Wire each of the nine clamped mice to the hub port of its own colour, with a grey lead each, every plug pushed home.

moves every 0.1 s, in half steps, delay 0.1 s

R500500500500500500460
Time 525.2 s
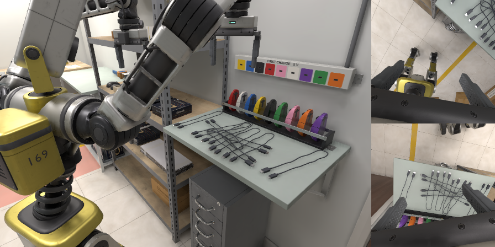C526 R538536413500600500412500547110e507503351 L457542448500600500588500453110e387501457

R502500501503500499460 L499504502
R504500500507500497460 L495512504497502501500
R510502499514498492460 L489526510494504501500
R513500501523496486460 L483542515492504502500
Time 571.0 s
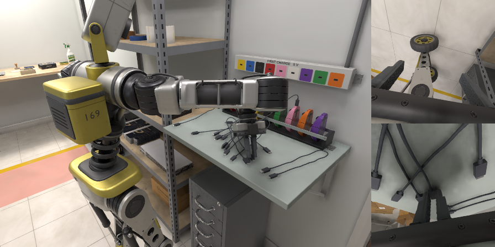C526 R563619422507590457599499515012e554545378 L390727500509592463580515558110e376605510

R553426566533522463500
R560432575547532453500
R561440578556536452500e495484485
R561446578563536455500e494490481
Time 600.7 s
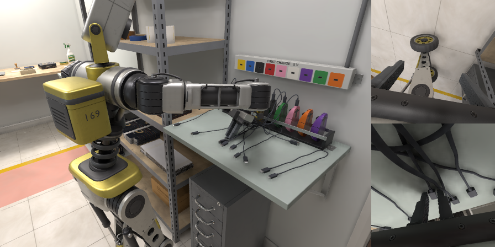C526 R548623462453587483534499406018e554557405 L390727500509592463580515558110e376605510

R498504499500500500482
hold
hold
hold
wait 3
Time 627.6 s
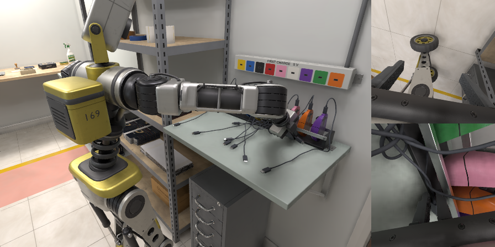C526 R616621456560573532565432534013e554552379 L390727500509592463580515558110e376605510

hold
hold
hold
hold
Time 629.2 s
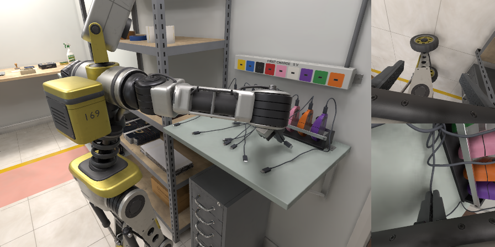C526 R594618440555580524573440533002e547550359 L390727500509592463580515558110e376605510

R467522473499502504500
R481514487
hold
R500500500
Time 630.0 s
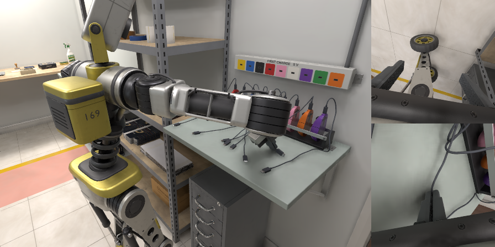C526 R588622435553582523575443532002e546551356 L390727500509592463580515558110e376605510

hold
hold
hold
R500498500500500500513
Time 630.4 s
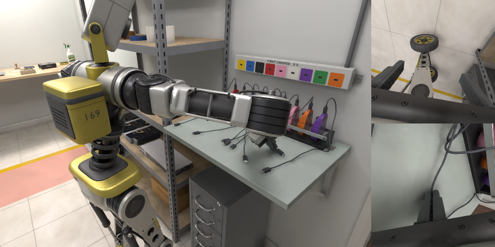C526 R588622435553582523575443532002e546551356 L390727500509592463580515558110e376605510

hold
R500500500
hold
R496490499500500500503
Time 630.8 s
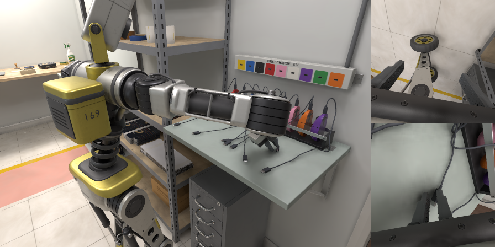C526 R588621435553582523575443532015e546551356 L390727500509592463580515558110e376605510

R487474495
R481460493500500500514
R480458491
R480458491
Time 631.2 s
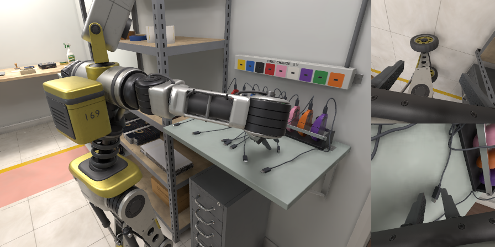C526 R585615434553582523575443532032e543550352 L390727500509592463580515558110e376605510

R480458491
R485468495
R492486497
hold
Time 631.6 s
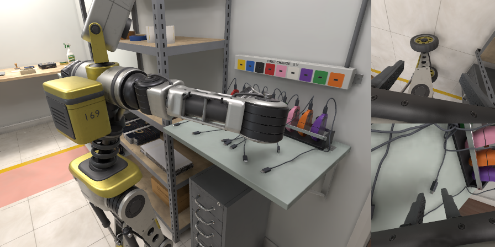C526 R581607432553582523575443532032e541550349 L390727500509592463580515558110e376605510

hold
hold
R506502500501520504504
R513506500502540507500
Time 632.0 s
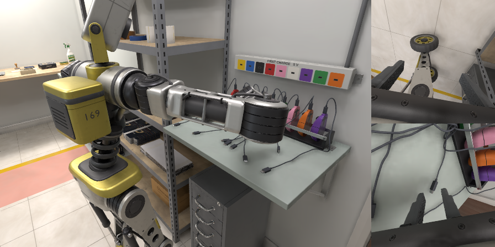C526 R582608432553583518579444524036e542550351 L390727500509592463580515558110e376605510

R514506503505560510500
R512504502509574512500e532486563
R508504501511582510500e529482562
R509504499514584509500
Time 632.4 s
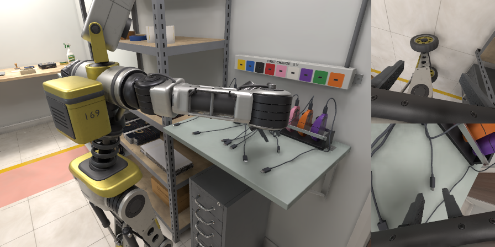C526 R584609432550586497585450481036e549547363 L390727500509592462580515558110e376605510

R509504499514584509500
R508504501517582506500
R508504501516582502500
R509504499516584502500
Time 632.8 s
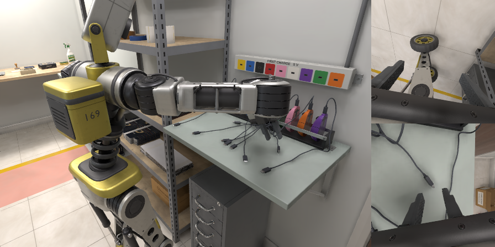C526 R586610432538590479557459429036e553547374 L390727500509592463580515558110e376605510

R511504500518584498500e507496532
R510506502517582495500
R508504501513582492500
R508504501512582490500
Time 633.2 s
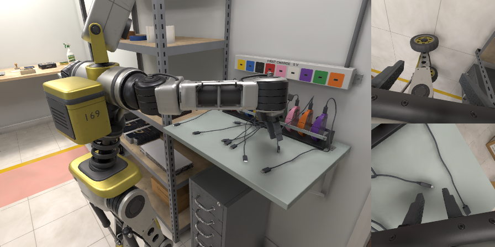C526 R589611432523593470494470405036e554547381 L390727500509592463580515558110e376605510

R511504500513584488500
R509504499511584487500
R508504501507582486500
R510506502504582482500
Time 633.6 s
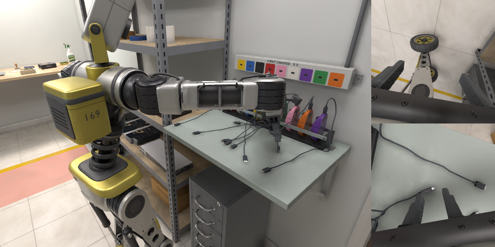C526 R590612432513593466442479421036e555549386 L390727500509592463580515558110e376605510

R508506501502582482500e501500528
R509506499500584483500
R508506501498584482500
R506508500495582483500
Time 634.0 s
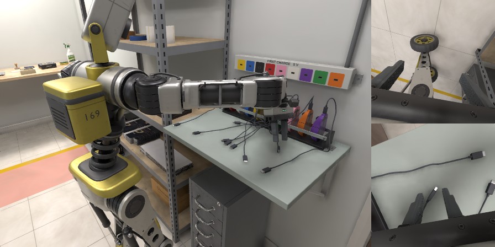C526 R592613432502592461405490472036e555550392 L390727500509592463580515558110e376605510

R508510501493580485500
R508516501492574487500
R506530500495548492500
R506542500497518497500
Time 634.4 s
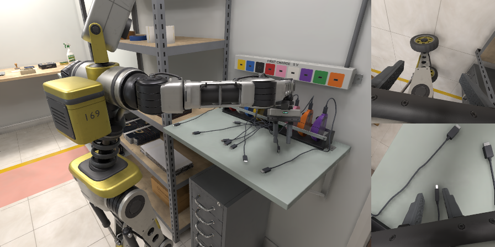C526 R594617433490591459403499523036e555553400 L390727500509592462580515558110e376605510

R511530498
R517512495
R517502494
R517500494
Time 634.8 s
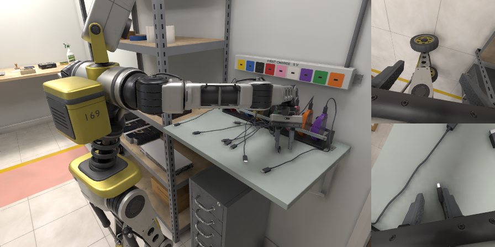C526 R597621432489590458403500524036e554556403 L390727500509592463580515558110e376605510

R512500496
R506498500
R498490510
R492482521
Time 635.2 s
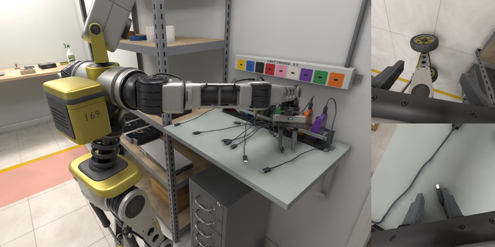C526 R598620432490590458403500524036e554556405 L390727500509592463580515558110e376605510

R489482526
R489486524
R493492514
R498498506
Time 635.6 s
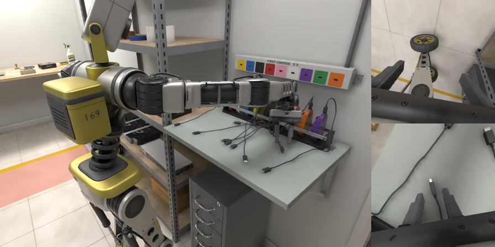C526 R596617437490590458403500523036e554554407 L390727500509592462580515558110e376605510

hold
hold
R496506492487478500492
R495512485473456499500
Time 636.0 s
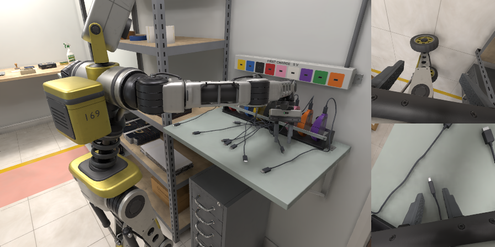C526 R596618436495587452401501512028e554554408 L390727500509592463580515558110e376605510

R497516484466448500500
R498518487467452503500
R500522489480470503500
R502522490
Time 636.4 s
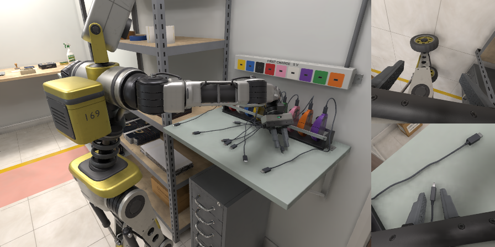C526 R596622433510577437401500484028e553557411 L390727500509592462580515558110e376605510

R500514494
R501504498500500500472
hold
R499504497
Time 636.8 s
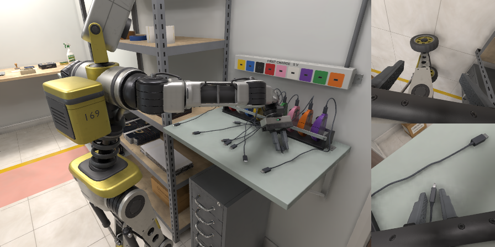C526 R596623433511577437401500483008e553557411 L390727500509592463580515558110e376605510

hold
R499504497500502500500
hold
hold
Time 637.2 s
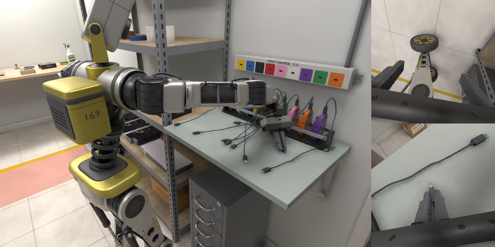C526 R596623433510577437401500484008e553557410 L390727500509592462580515558110e376605510

R494478494
R486448491504498501500
R481416493518490504500
R477398500533480510500e508434403
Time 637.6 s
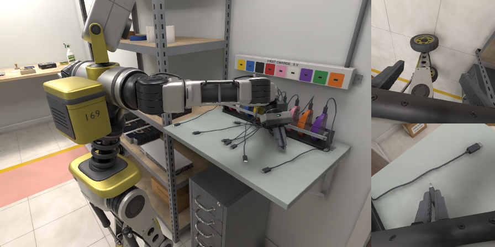C526 R593613431512580441402500480008e555551401 L390727500509592462580515558110e376605510

R475396506549468511500
R475402510560460511500
R477404511565454509500
R478404513564452504500
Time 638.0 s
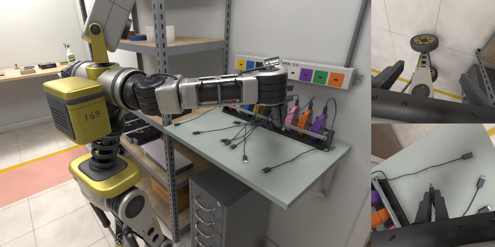C526 R588591433516597484412507454008e553542375 L390727500509592462580515558110e376605510

R479404518565452498500
R479406522564454493500
R483412534564454489500
R490418550563456485500
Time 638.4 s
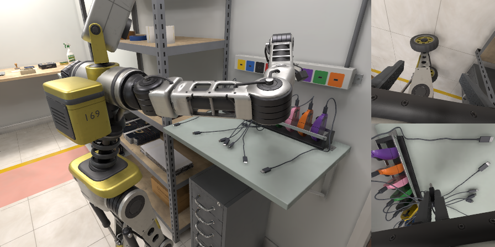C526 R583570438517591537433538436008e546545357 L390727500509592463580515558110e376605510

R499432568565458479500
R504450582565460475500
R511466593566462471500
R515478595564466470500
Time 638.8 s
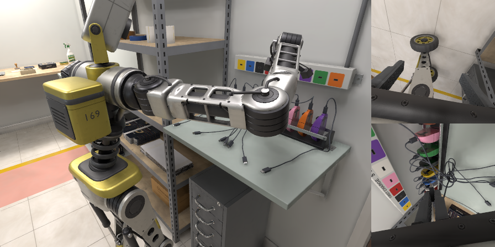C526 R584558458511554583467581452008e543547352 L390727500509592463580515558110e376605510

R517486583557476472500
R517492570547484475500
R517494564543486475500
R527496572543488475500
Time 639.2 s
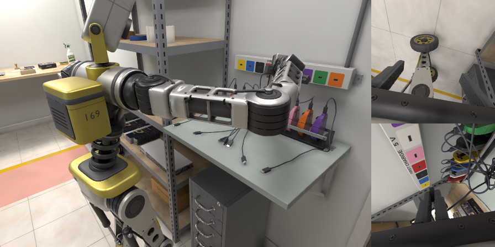C526 R588555474506519598489598482008e546549357 L390727500509592463580515558110e376605510

R540500583540490476500
R545504574530494483500
R543506552516500491500
R529504525
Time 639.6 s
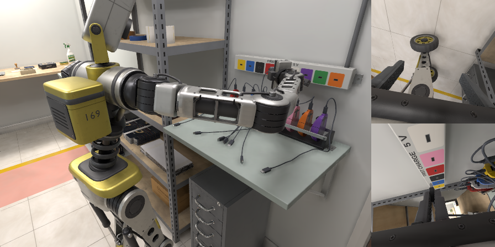C526 R597556487503500600499600500008e552557373 L390727500509592462580515558110e376605510

R512502509
hold
hold
hold
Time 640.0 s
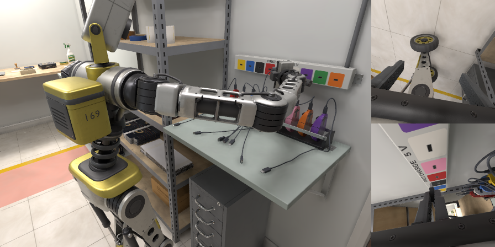C526 R598556488504500600500600500008e553557375 L390727500509592463580515558110e376605510

hold
hold
hold
hold
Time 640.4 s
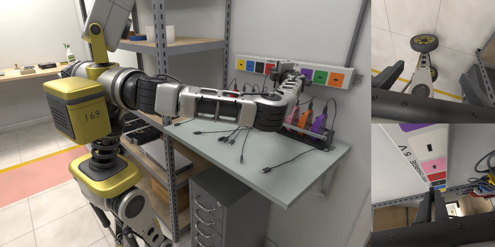C526 R598556488504500600500600500008e553557375 L390727500509592462580515558110e376605510

hold
hold
R507504509
R517508519
R521512525500498500500
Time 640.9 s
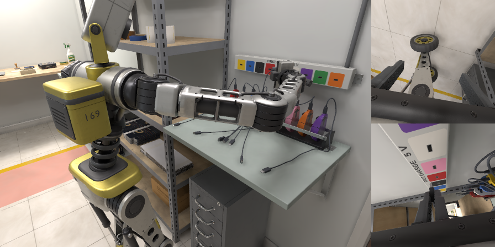C526 R600557490504500600500600500008e553558378 L390727500509592463580515558110e376605510

R523514525
R522510521
R517506517
R515502512
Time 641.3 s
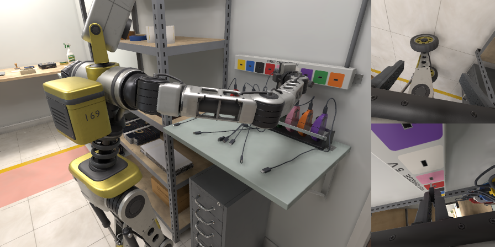C526 R604559494503500600500600500008e554559386 L390727500509592462580515558110e376605510

R514502509
R516502510500502500500
R520502516
R524502517500508500500
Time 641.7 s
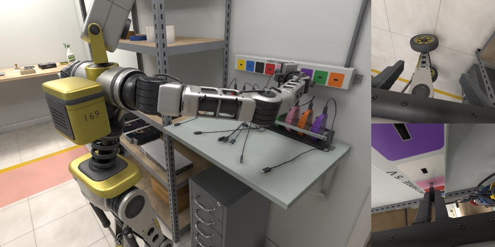C526 R605559495500500600500600500008e555559389 L390727500509592463580515558110e376605510

R527502520
R530502522
R530502524501510503500
hold
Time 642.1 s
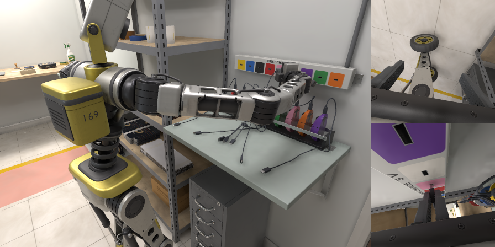C526 R608560496503501600500600499009e555559391 L390727500509592463580515558110e376605510

R509498516
hold
R509498516500504500500
hold
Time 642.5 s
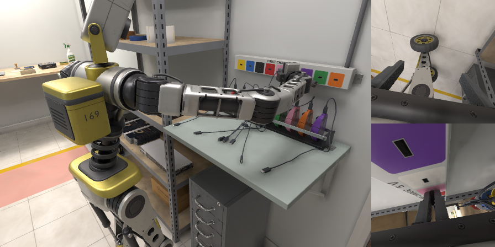C526 R608560496503500600499600500008e555559391 L390727500509592463580515558110e376605510

hold
R508498513
hold
R509498516
R513498517
hold
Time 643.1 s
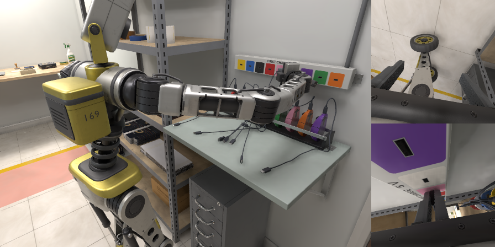C526 R608560496504501600499600499008e555559392 L390727500509592463580515558110e376605510

R513498517503506499500
hold
hold
R510500514500502500500
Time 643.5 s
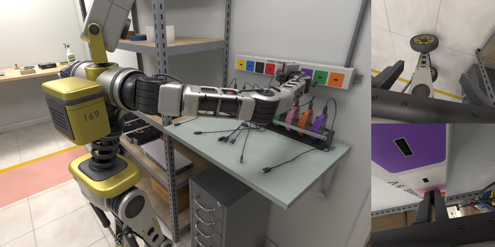C526 R608560496504500600500600500008e555559391 L390727500509592463580515558110e376605510

R508502513
R509504516
R511504517500504500500
R513504517
hold
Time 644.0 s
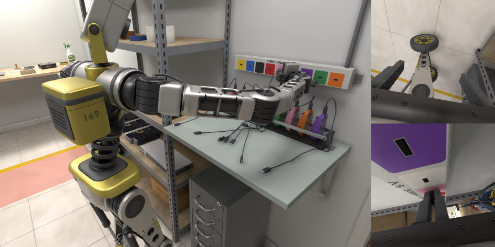C526 R608560496504500600500600500008e555559391 L390727500509592463580515558110e376605510

hold
R510498514
R508496513499502502500
R509494516
R511494517502504501500
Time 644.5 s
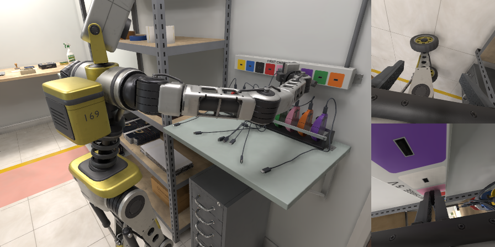C526 R608560496504501600500600499008e555559391 L390727500509592463580515558110e376605510

R513494517
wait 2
R510496514
R509498512503502499500
R510498512
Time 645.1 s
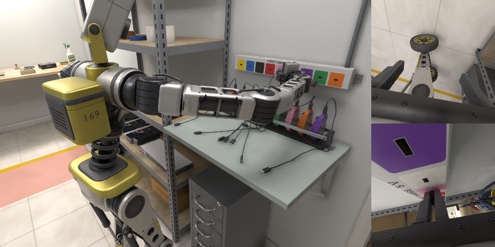C526 R608560496504501600500600499008e555559391 L390727500509592463580515558110e376605510

R513498516502504501500
hold
hold
R510498514
R505498515502502501500
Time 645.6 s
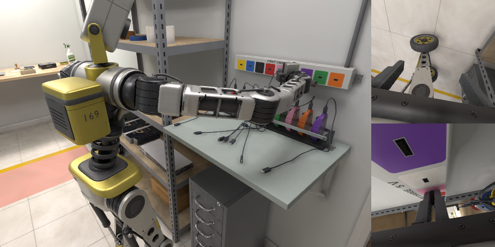C526 R608560496504500600500600500008e555559391 L390727500509592463580515558110e376605510

R506498517
R510498519500504500500
hold
hold
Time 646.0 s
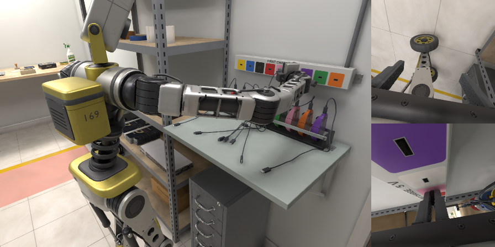C526 R608560496504501600500600499008e555559391 L390727500509592463580515558110e376605510

hold
R509498516502502501500
R513498517502504501500
R516498521
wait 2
R511498517
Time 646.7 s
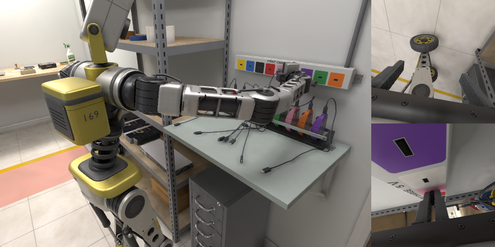C526 R608560496504501600500600499008e555559392 L390727500509592463580515558110e376605510

R506498513502502501500
R501498509502500501500
R496498505500498500510
R496498505500496500507
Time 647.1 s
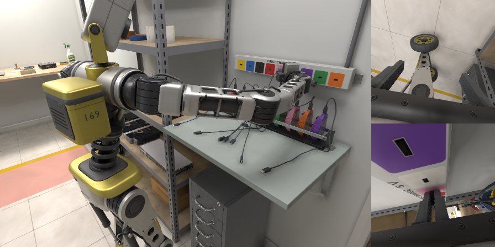C526 R608560496504500600500600500008e555559391 L390727500509592463580515558110e376605510

R496500505
hold
hold
R494500498
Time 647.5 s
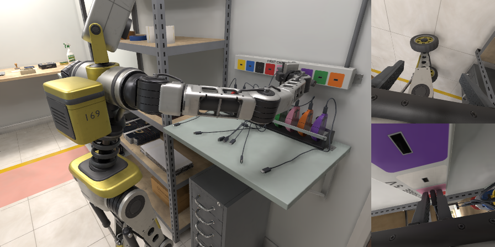C526 R607559497503500600500600500015e555559391 L390727500509592463580515558110e376605510

R491500497
R493500495
hold
hold
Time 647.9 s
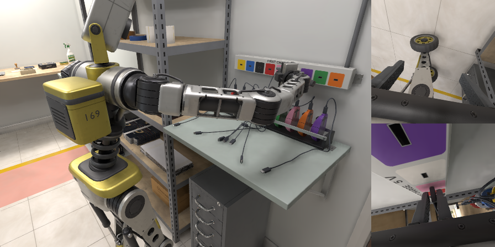C526 R606559496503500600500600500015e555559389 L390727500509592463580515558110e376605510

R500500500500500500485
hold
hold
hold
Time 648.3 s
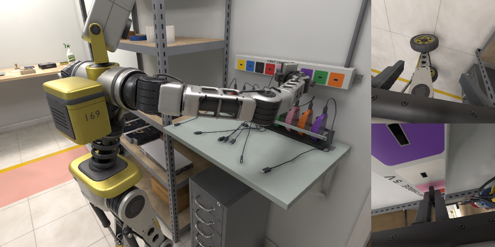C526 R606560496502500600500600500008e555559389 L390727500509592462580515558110e376605510

hold
hold
R503498503500502500500
R508498507
R512498509502504501500
